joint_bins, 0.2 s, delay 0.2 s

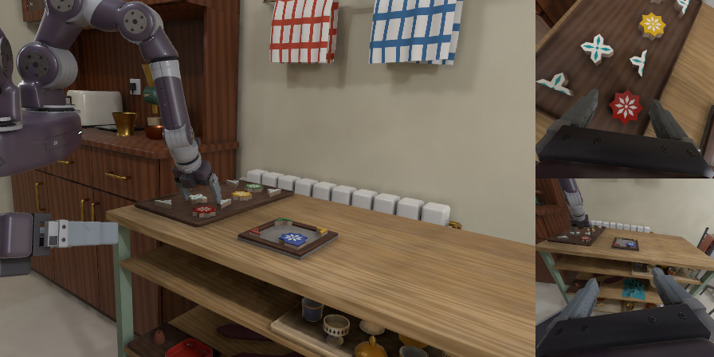R joints 84 71 -7 127 -125 -68 154, 247 -330 910, 70 67 -26, 71 -64 28, 94. L joints -11 25 67 77 88 -31 162, 429 236 809, 28 48 -83, 88 -48 2, 89. Torso joints 728. Base. Camera 385 -893 1120, 20 96 -22, 98 -19 4

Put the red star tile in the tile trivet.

128 128 128 128 128 128 128 255 128 128 128 128 127 128 128 242 128 128 128 128
